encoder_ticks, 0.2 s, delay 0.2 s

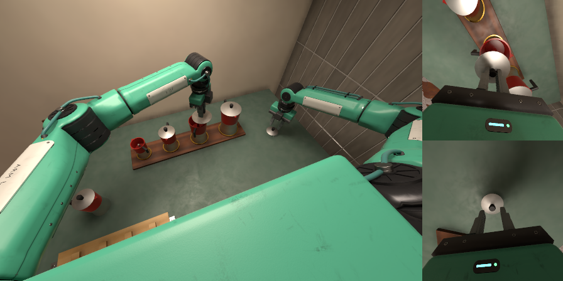R joints 39 71 -59 89 76 -71 79, 517 -546 62, 0 1 -100, -89 -45 -1, 35. L joints 78 -8 -84 64 -104 91 120, 600 -170 214, 0 -1 -100, 76 -65 1, 16. Torso joints 789. Base. Camera 123 -30 718, 53 -20 -82, -36 -93 0
2497,2858,1373,3060,2909,1235,2949,35,2937,1962,1093,2779,863,3084,3416,16,789,0,0,2048

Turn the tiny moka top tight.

2498,2856,1373,3064,2906,1233,2955,35,2936,1967,1092,2786,863,3084,3418,7,789,0,0,2048
